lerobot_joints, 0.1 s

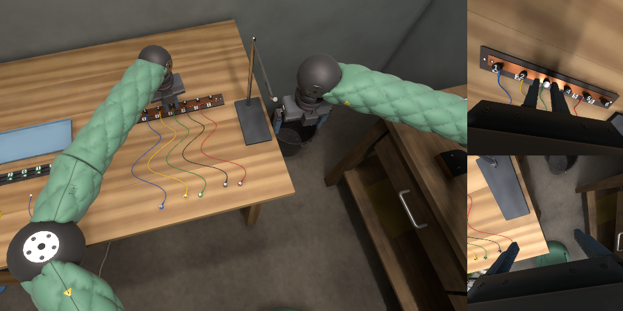R joints 102 32 -87 96 -80 98 -115, 796 -65 156, 0 0 -100, 0 -100 0, 110. L joints 105 31 -114 63 109 -81 40, 1004 289 35, 0 0 -100, 21 -98 0, 23. Torso joints 452. Camera 454 173 833, 39 -7 -92, -17 -98 0
{"right_j1.pos": 101.5, "right_j2.pos": 31.8, "right_j3.pos": -87.2, "right_j4.pos": 95.6, "right_j5.pos": -79.8, "right_j6.pos": 97.6, "right_j7.pos": -115.3, "right_grip.pos": 100, "left_j1.pos": 105.3, "left_j2.pos": 31.0, "left_j3.pos": -114.1, "left_j4.pos": 63.4, "left_j5.pos": 108.5, "left_j6.pos": -81.3, "left_j7.pos": 40.2, "left_grip.pos": 21, "t1.pos": 451.6}

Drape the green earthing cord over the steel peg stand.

{"right_j1.pos": 101.6, "right_j2.pos": 31.8, "right_j3.pos": -87.2, "right_j4.pos": 95.6, "right_j5.pos": -79.8, "right_j6.pos": 97.6, "right_j7.pos": -115.3, "right_grip.pos": 100, "left_j1.pos": 105.2, "left_j2.pos": 32.4, "left_j3.pos": -113.5, "left_j4.pos": 66.2, "left_j5.pos": 107.6, "left_j6.pos": -81.1, "left_j7.pos": 35.8, "left_grip.pos": 21, "t1.pos": 451.6}
